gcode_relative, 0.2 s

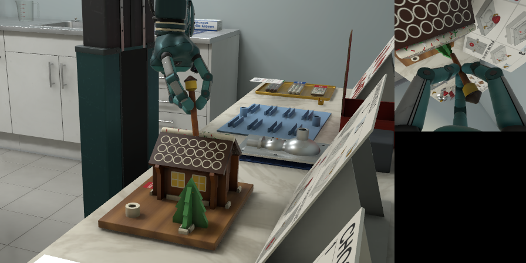R 339 -306 1008, 61 -33 -72, 69 -22 69, 7, tips 0 -10 151, 10 6 152, -11 6 152. Base. Camera 857 -1068 1234, -53 80 -29, 83 56 2

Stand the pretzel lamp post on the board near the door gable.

G91 G1 X-13.7 Y-40.0 Z-21.8 A2.6 B3.2 C-0.9 S0.0
